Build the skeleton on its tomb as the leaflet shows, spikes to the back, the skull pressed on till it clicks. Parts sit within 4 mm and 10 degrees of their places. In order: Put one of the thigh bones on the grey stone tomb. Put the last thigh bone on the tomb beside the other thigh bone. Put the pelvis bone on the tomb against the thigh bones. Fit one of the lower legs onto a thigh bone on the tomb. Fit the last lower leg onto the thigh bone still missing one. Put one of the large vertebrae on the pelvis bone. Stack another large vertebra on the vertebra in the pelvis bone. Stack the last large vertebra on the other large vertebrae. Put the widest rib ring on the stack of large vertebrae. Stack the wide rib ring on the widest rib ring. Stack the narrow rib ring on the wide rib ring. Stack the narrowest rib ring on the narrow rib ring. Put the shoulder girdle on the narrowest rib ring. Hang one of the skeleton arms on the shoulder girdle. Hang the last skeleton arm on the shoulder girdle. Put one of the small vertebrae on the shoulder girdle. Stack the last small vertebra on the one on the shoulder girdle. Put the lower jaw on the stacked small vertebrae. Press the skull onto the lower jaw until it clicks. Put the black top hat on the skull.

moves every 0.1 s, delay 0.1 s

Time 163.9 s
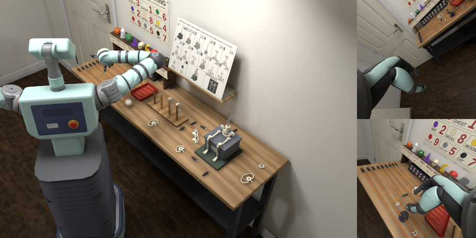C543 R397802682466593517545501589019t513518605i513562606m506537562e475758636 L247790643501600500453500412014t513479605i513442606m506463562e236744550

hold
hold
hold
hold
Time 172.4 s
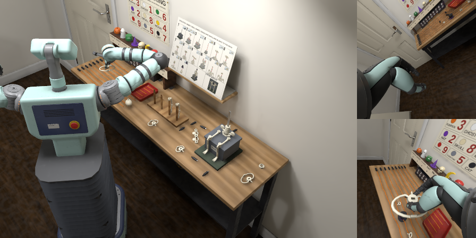C543 R401796680464593509528501596011t513521604i513553605m506538554e481755630 L255790647501600500450500414014t513479605i513442606m506463562e239744553

B483469454
B480464446
B477459438
B475456433
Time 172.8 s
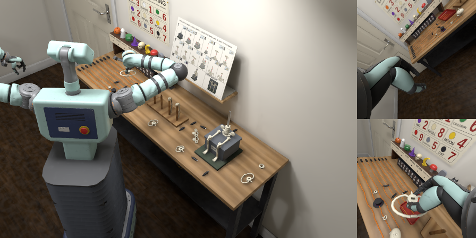C543 R436797666465593515542502591011t513521604i513553605m506538554e505755607 L286790655501600500437500422014t513479605i513442606m506463562e254744565

B473453429
R501498498 B471450425
B470448422
B470448421
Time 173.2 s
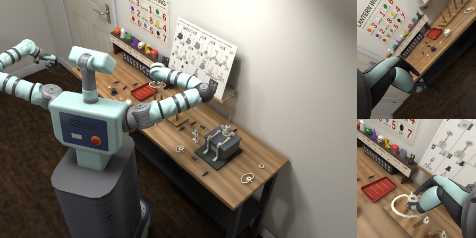C543 R482797637469593522561502579011t513521604i513553605m506538554e534755565 L333790660500600499421500438014t513479605i513442606m506463562e280744579

B470449422
B471449424
B472451427
B473454430
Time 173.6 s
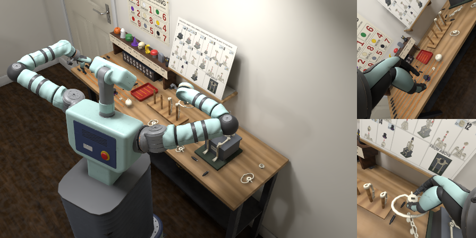C543 R521796595475592529578502562011t513521604i513553605m506538554e555755513 L383790653500600500409500459014t513479605i513442606m506463562e312744587

B476457435
B479461442
B481466450
Rt500508498i501494499 B484472458
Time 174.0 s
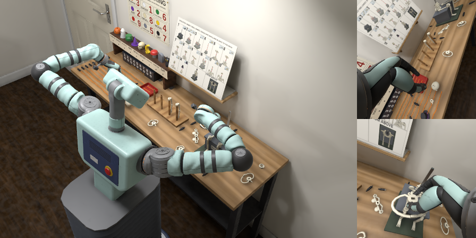C543 R546797555481592533589502546011t513521604i513553605m506538554e563755466 L421789639500600500403500477014t513479605i513442606m506463562e340744588

B488477466
B491483475
B495490485
hold
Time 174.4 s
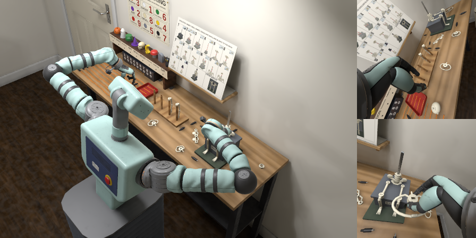C543 R554796534485592535593502537011t513522604i513554606m506538554e563755441 L438789629500600500401500487014t513479605i513442606m506463562e355744587

hold
hold
hold
hold
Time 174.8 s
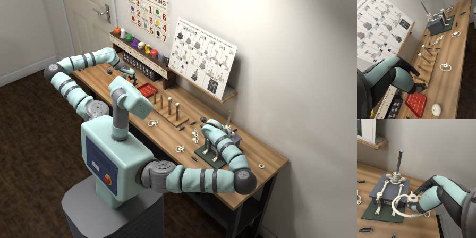C543 R554797534485593534593502537011t513522604i513554606m506538554e563755438 L438790630500600499401500487014t513479605i513442606m506463562e356744586

hold
hold
hold
hold
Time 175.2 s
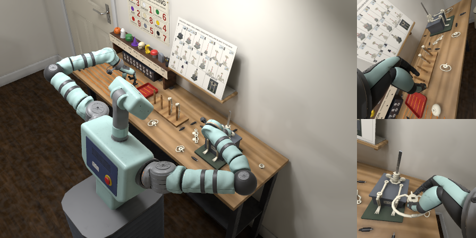C543 R554796533485593535593501537011t513522604i513554606m506538554e563755438 L438790630500600500401500487014t513479605i513442606m506463562e356744586

hold
R503494506500501500500
R508490515500502500500
R512485524500503500500
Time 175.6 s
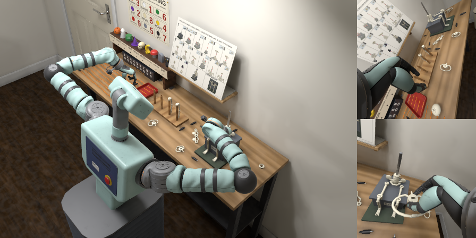C543 R556794537485593535594502535011t513522604i513554606m506538554e564755442 L438790630500600500401500487014t513479605i513442606m506463562e356744586

R515481531500504500500
R517479535500505499500
R517478537500506499500
R517478535500505499500
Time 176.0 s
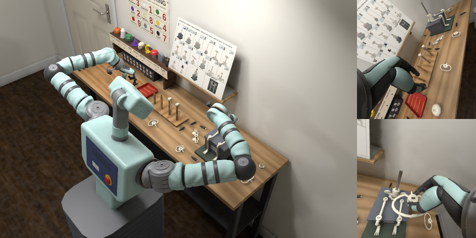C543 R564786553487593535596502528011t513522604i513554606m506538554e564753458 L438790630500600499401500487014t513479605i513442606m506463562e356744586

R515480531500504499500
R512485523500504499500
R508489516
R504493507
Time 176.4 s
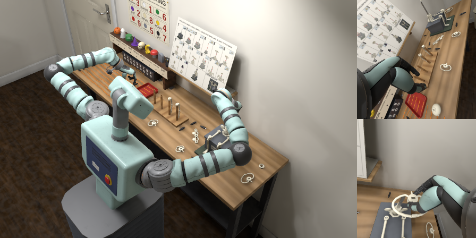C543 R569780564489594534597502524011t513522604i513554606m506538554e562751470 L438790630500600499401500487014t513479605i513442606m506463562e356744586

R502497500501501500500
R500498498
hold
hold
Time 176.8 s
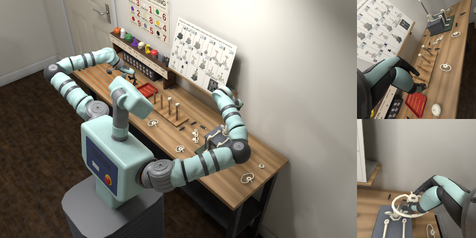C543 R569779565490593534597502523011t513522604i513554606m506538554e562750471 L438790630500600499401500487014t513479605i513442606m506463562e356744586

hold
R501499498
hold
hold
hold
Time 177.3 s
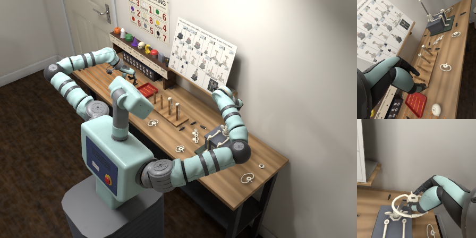C543 R570779565490593535597502523011t513522604i513554606m506538554e562751470 L438790630500600499401500487014t513479605i513442606m506463562e356744586

hold
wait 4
R498499503501501499500
R496500508501502498500
R496501508501502498500
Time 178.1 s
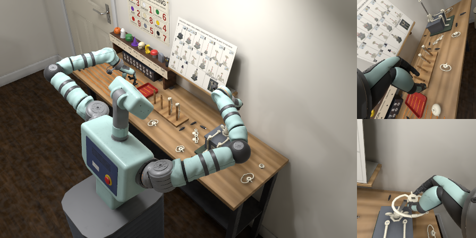C543 R569780567492593535598501522011t513522604i513554606m506538554e561751473 L438790630500600499401500487014t513479605i513442606m506463562e356744586

R497503505501501498500
R498504502
R499504499
R500503498t501506499i501492498
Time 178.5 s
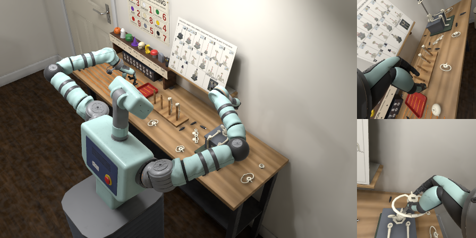C543 R568782569494593536598499521011t513522604i513554606m506538554e561752474 L438790630500600499401500487014t513479605i513442606m506463562e356744586

R501503498
R500503498
R500502498
R500501499
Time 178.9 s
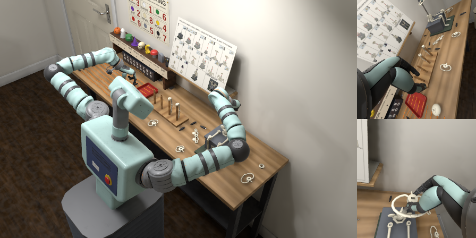C543 R568784569494593536598499521011t513522604i513554606m506538554e561752474 L438790630500600499401500487014t513479605i513442606m506463562e356744586

hold
hold
hold
R500507498
R500516498
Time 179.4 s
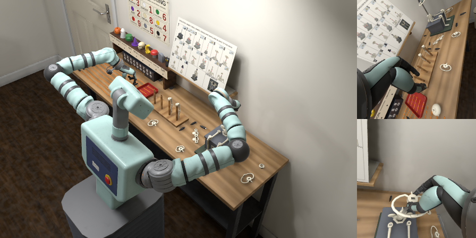C543 R568784569494593536598499521011t513522604i513554606m506538554e561753474 L438790630500600499401500487014t513479605i513442606m506463562e356744586

R499522498
R499524498
R500525498
R499525498
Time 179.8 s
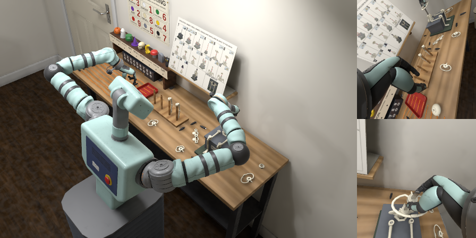C543 R568794569494593536598499521011t513522604i513554606m506538554e562758474 L438790630500600499401500487014t513479605i513442606m506463562e356744586

R499524498
R500523499
R500516499
R500509498
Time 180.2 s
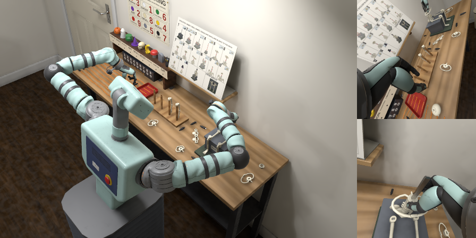C543 R568805569493593536598499521011t513522604i513554606m506538554e563764474 L438790630500600499401500487014t513479605i513442606m506463562e356744586

R499504498
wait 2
Ri501493498
Rt500503499i500497499
Rt500499500i500501500
hold
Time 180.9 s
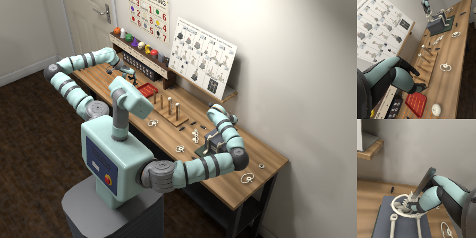C543 R568808569494593536598499521012t513522604i512555606m506538554e563766474 L438790630500600499401500487014t513479605i513442606m506463562e356744586

Rt500498500i500501500
Rt500497500i500502500
Rt500496500i500503500
Ri500505500m500499503
Rt500499500m500499506
Rm499499506
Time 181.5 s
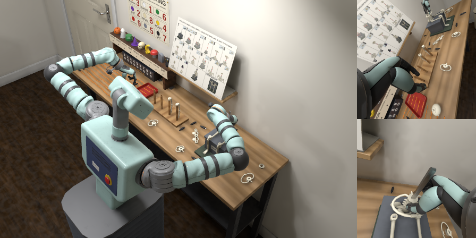C543 R568808569494593536598499521018t513517604i513560606m506537556e563766474 L438790630500600499401500487014t513479605i513442606m506463562e356744586

Rt500501500i500500499m499500505
R500494498
R501487496500501500500
R502484489501503500500
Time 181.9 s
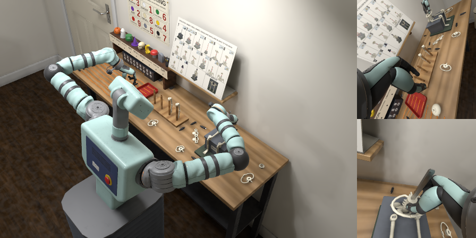C543 R568807569494593536598499520018t513518604i513560605m505537562e563765474 L438790630500600499401500487014t513479605i513442606m506463562e356744586

R503486480501504501500t500499500
R505490474501504501500
R507494471502505500500
R508501468502506500500
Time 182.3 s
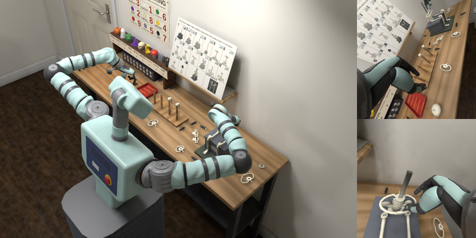C543 R571802558496592539599499513018t513517604i513561605m505537562e565761464 L438790630500600499401500487014t513479605i513442606m506463562e356744586

R510509465502507501500
R511516463503509501500e502503469
R512521462503510501500e500504471
R513525462503510500500
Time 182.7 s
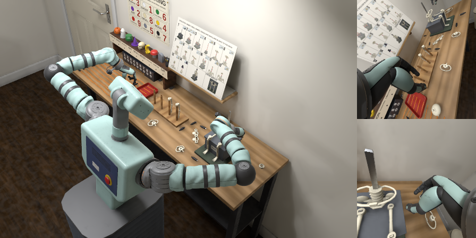C543 R575807545500590543600499502018t513517604i513561605m505537562e565762454 L438790630500600499401500487014t513479605i513442606m506463562e356744586

R513528462503511500500
R513529462503511500500
R513529464503511500500
R513530464503511500500
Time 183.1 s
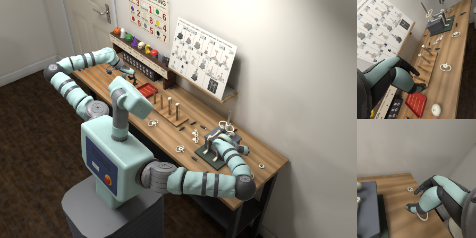C543 R582822526508588547599500483018t513517604i513561605m505537562e564767437 L438790630500600499401500487014t513479605i513442606m506463562e356744586

R513530464503510499500
R512528466503509499500
R511526468502509500500
R509522473502507500500e495510486
